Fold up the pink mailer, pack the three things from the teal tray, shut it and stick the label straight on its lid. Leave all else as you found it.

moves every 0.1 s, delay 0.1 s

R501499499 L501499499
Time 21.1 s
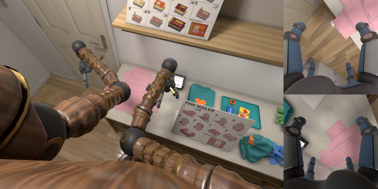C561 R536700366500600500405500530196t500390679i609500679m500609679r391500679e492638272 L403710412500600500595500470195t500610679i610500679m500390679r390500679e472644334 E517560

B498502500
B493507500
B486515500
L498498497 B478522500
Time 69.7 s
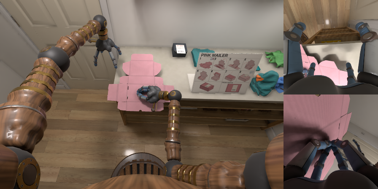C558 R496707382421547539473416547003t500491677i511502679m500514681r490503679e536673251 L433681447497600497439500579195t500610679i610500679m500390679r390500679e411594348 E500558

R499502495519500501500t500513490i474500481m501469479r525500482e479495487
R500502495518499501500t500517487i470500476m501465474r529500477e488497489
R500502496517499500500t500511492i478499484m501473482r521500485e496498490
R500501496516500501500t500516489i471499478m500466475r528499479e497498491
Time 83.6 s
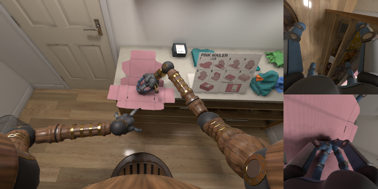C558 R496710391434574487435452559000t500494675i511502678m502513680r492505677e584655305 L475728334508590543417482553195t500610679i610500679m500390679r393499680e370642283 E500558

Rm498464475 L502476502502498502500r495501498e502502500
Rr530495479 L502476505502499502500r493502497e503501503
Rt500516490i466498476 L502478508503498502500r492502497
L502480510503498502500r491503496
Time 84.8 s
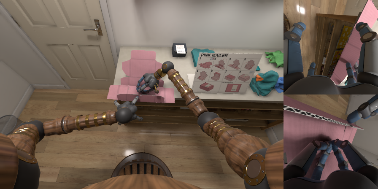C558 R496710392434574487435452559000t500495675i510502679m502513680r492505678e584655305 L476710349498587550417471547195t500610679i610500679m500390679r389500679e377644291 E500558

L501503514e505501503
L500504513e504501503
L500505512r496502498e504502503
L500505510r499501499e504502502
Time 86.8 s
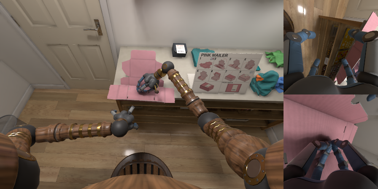C558 R496709390434574487434452559000t500494676i510501679m502512680r492504678e584655304 L471711332497586551416470546139t500584679i575500679m500425679r424500679e371643284 E500558

R503483495t500518488 L478490494t500491500i488500500m500512500r512500500e480483495
R502483495 L469485498t500491500i488500500m500512500r512500500e472475493
R502485495t500517488i467499476m498466475r530497478 L462483499499500500500t500491500i488500500m500512500r512500500e465467488
R507485493t500502495i485499488m498483487r513497488 L458480502498498497500t500489500i488500500m500513500r513500500e460461480
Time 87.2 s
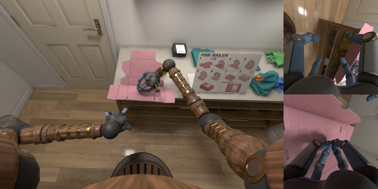C558 R497702389435574487434453559000t500493677i510501680m502512680r491503678e585656302 L460706330497586551416470546113t500572679i561500679m500439679r438500679e362635281 E500558

R513484490t500473504i517499499m498516498r480497500 L459480506497495492500t500488500i487500500m500513500r513500500
R518480487t500457505i537500501m498534500r461497502 L468482512495492485500t500488500i488500500m500513500r513500500
R521478484500500500500t500458505i537501503m499540503r457499504 L477484517493489479500t500487500i494500500m500506500r506500500
R521478481500501497500t500479498i531500500m500531501r470500501 L486487520491487477500t500487499i496500499m500504499r505500499
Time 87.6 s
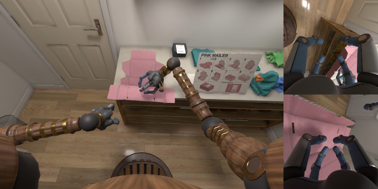C558 R503695384435575488435452559053t500459681i533500679m500532679r467500679e588657298 L445699334508589545409488539083t500557679i546500679m500454679r454500679e345618269 E500558

R519480479499502493500t500492497i516500499 L491489522490487477500t500495499m500503499
R513484475499504486500i508500499e507501494 L494491523489487477500t500496498i489500497m500511497r511500497
R507489471499506479500t500499500r498500500 L496492522488487478500t500498500i499500500m500501500r501500500
R503493471500507476500e503496505 L496492522487488479500t500497501
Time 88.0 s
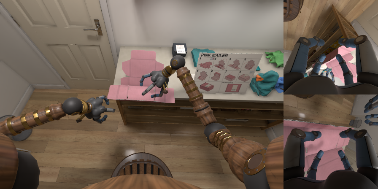C558 R510687375446584491431463563090t500445678i554500679m500554679r446500679e591660292 L441694343530589535405525519066t500547678i539500677m500461678r461500678e338608260 E500558

R500496472501508475500e510489515 L496492522486488479500t500498501e496486509
R499498474501508476500e516481525 L496493522484488480500t500499500i498500500m500502500r502500500e501500506
R499500475502507477500e515477530 L497493521483489482500t500499500i501500500m500499500r499500500e507517502
R500500479502506481500e511477530 L498493521483490483500t500497499i496500499m500504499r504500499e509519506
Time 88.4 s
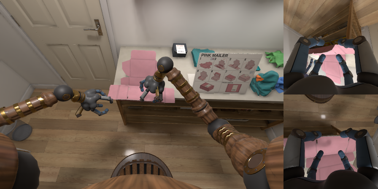C558 R511686363479598497431487571090t500446679i555500679m500555679r445500679e595657296 L440691353551583522416554492066t500545679i541500678m500459678r459500678e337603262 E500558

R500500484502505487500e507480526 L498493521481490483500t500498500i502500500m500498500r498500500
R500500491501503493500e503488516 L498493521479490483500i502500501
L498493520479491484500m500497501r498500501
L498493520479492486500
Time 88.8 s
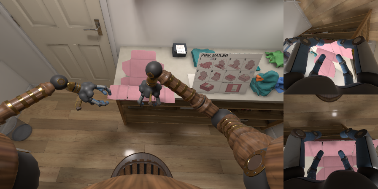C558 R512686358496600501434497575090t500446679i555500679m500555679r445500679e599649305 L439688362569572508436566461065t500543679i542500679m500458678r458500678e340610266 E500558

L498493519479493487500
L498494515483495490500
L499496510488496493500
L500497505493498496500e505501512
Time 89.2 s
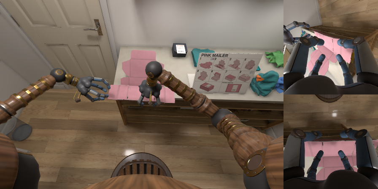C558 R511686358496600501434497575090t500446679i555500679m500555679r445500679e599649305 L438685369580559496452561438066t500543679i543500679m500457679r457500679e346616276 E500558

hold
hold
hold
hold
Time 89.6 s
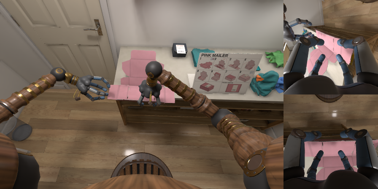C558 R511686358496600501434497575090t500446679i555500679m500555679r445500679e599649305 L438684370582557494454560435066t500543679i543500679m500457679r457500679e347616279 E500558

L501500499
R502500499
hold
hold
hold
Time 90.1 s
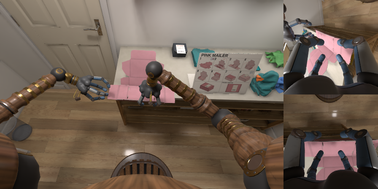C558 R512687358496600501434497575090t500446679i555500679m500555679r445500679e599649305 L438684370582557495454560435066t500543679i543500679m500457679r457500679e347616278 E500558

R501507504e504492508
R501515509e509485514
R502518511e510483515
R502519509499500500500e508485513
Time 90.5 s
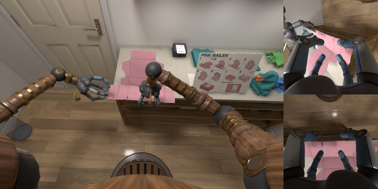C558 R512691360497600501434497575090t500446679i555500679m500555679r445500679e601646308 L438684370582557495454560435066t500543679i543500679m500457679r457500679e347616279 E500558

R502519508e503492507
R502518507e499499501
R501517506e498503499
R501516506e497503499
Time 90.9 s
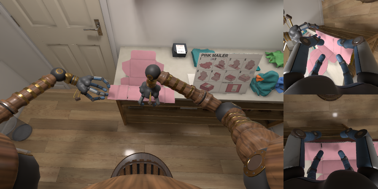C558 R512700364497600500434498575090t500446679i555500679m500555679r445500679e603642311 L438685370582557495454560435066t500543679i543500679m500457679r457500679e347616278 E500558

R501514506e497502500
R502513506e497501500
R502512505e497501500
R501511505e497501501
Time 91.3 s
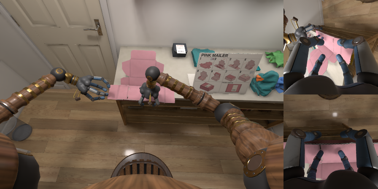C558 R512706367497600499434498575090t500446679i555500679m500555679r445500679e602643311 L438684370582557495454560435066t500543679i543500679m500457679r457500679e347616278 E500558

R501510503e497501501
R501508500500501500500 L502500499
R501505500495501501500 L506504498
R501502501489500502500r498500502 L512510497
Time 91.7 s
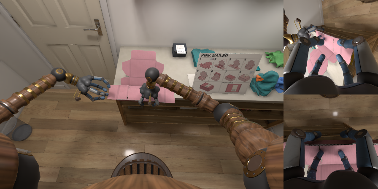C558 R513709369497600500435499576090t500446679i555500679m500555679r447500677e601644311 L438685370582557495454560435066t500543679i543500679m500457679r457500679e347616279 E500558

R501501502486500502500 L515513498500500501500
R501502501485500502500r497500502 L515513498
R501502501485500502500r496500503 L514512497
R501502501484500502500m498501501r495501503 L514512496
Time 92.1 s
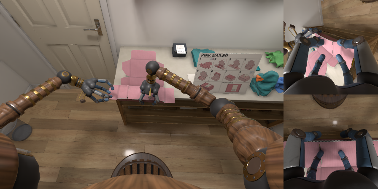C558 R513708370496598482435511575090t500445679i555500679m501554678r448500677e597641316 L444691369582558494453560435066t500543679i543500679m500457679r457500679e349619280 E500558

R500502501484500502500r494501504 L513511497e505505505
R500503500484500502500r493501504 L511509498
R501504500484500502500m497501501r493501504 L507504498
R501504500485500502500r492501504 L503500499
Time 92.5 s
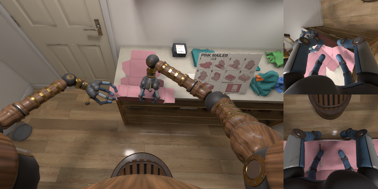C558 R513706372495593463434525571089t500445679i555500679m501554678r448499678e591637323 L449696368582558494453560435066t500543679i543500679m500457679r457500679e352622281 E500558

R500505498489500502500m496502501r491502504
Rr490502504
Rm496503501r490503504
Rm496504501r489503504
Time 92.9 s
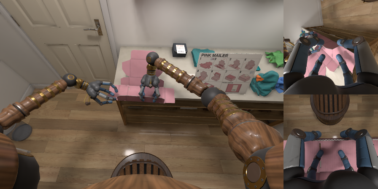C558 R513705373494589454434531568088t500445679i555500679m501553679r448498678e586634327 L449695368581558494453560435066t500543679i543500679m500457679r457500679e352622281 E500558

Rm496504501r488503504
Rm495504501r488504504
Rr487504504 L500499500
hold
Rm495505501r486504504 L501498500
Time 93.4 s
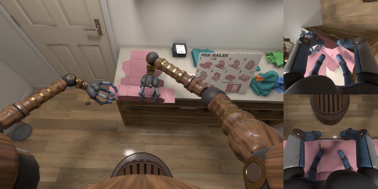C558 R513705373495589454434531568089t500445679i555500679m501553679r448499678e586634327 L449695368581558495453560435066t500543679i543500679m500457679r457500679e352622281 E500558

hold
Rr485505504 L501499500
hold
Rm495505501r484505503 L507501500
L516504502
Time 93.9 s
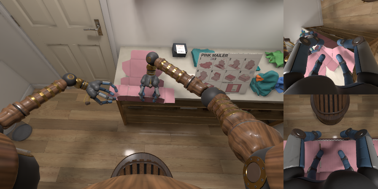C558 R513705373495589454434531568089t500445679i555500679m500554679r448499678e586634327 L449695369581558495453560435066t500543679i543500679m500457679r457500679e352622281 E500558

Rm495506501r483505503 L523505503500501500500
Rr483505504 L524504504e510504515
Rm496506502 L521502506e508501515
L517500510
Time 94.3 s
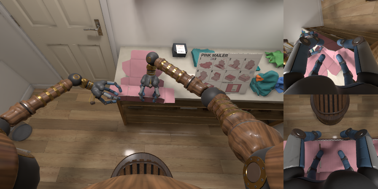C558 R513705373494589454434531568089t500445679i555500679m499554679r447499678e586634327 L457697370582557494453560435066t500543679i543500679m500457679r457500679e355624286 E500558

Rr482506504 L512500514
L507500517
L506499518
Rm497507501r482506504 L506499518
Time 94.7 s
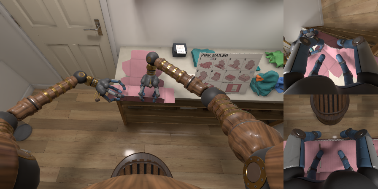C558 R513705373494589454434531568089t500445679i555500679m499554679r447499678e586634327 L462697376582558493453560435066t500543679i543500679m500457679r457500679e359625292 E500558

Rr481506504 L508499518e511498518
L511498517e511497518
Rt500500499 L514498514e511499516
Rr480506504 L517498510t500498500e510501513
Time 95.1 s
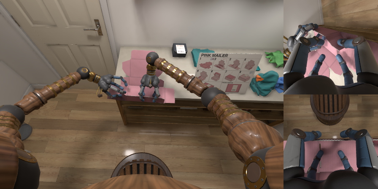C558 R513705373494589454434532568090t500445679i555500679m499554679r447500678e586634327 L465697384582557493453560435067t500544679i543500679m500457679r457500679e364624300 E500558

L519498506e510501511
Rm498507501 L520499503e509501510
Rt500501500r479506504 L521499501t500497499e509502509
Rt500501501 L521499500e508502507
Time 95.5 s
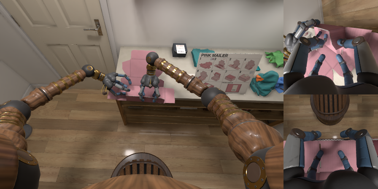C558 R513705372495589454434532568090t500445678i555500679m499554679r447500678e586634327 L473697387581558493453560435067t500544679i543500679m500457679r457500679e368624305 E500558

Rm498507502r479506504 L520499498e507502506
L518500495e506503503
Rm499507502r478506504 L516500494e505503502
L514501494e504502502
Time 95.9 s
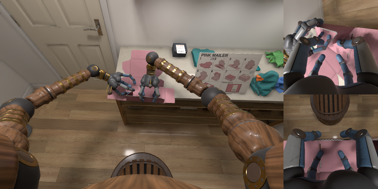C558 R512705372495589454434532568090t500445679i555500679m499555679r446500679e586634327 L481697387581558494453560435064t500541678i543500679m500457679r457500679e370625307 E500558

Lt500501500
Rr477506504 L498499501
L488498505
L480499508t500502501
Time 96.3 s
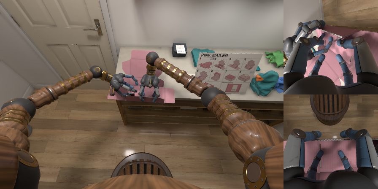C558 R512705372494589454434532568090t500445679i555500679m499555679r447500679e586634327 L484697386581558494453560435064t500541678i543500679m500457679r457500679e370625307 E500558

Rm500507501 L473499508
Rr476506503 L468499506e493496496
L465498505e491494495
Rt500501499 L464498504e492495494
